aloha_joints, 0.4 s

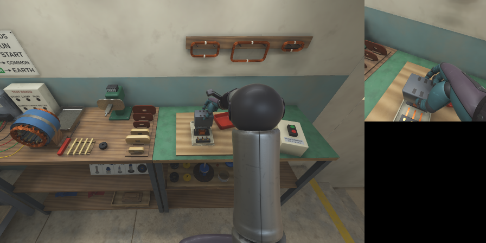R joints -8 40 -17 83 -114 -38 136, 683 80 162, -4 43 -90, 100 7 -1, 33, tips 15 14 124, 15 79 125, 6 45 63, -10 42 56, -22 41 51. Torso joints 659. Camera 26 159 729, 72 4 -69, 6 -100 0
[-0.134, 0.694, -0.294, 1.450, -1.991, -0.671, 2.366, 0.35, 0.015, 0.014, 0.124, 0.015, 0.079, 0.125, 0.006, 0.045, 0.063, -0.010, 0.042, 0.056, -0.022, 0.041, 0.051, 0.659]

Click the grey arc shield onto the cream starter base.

[-0.112, 0.703, -0.262, 1.456, -1.987, -0.650, 2.345, 0.19, 0.016, 0.035, 0.120, 0.017, 0.056, 0.121, 0.006, 0.044, 0.063, -0.011, 0.042, 0.057, -0.021, 0.041, 0.051, 0.660]
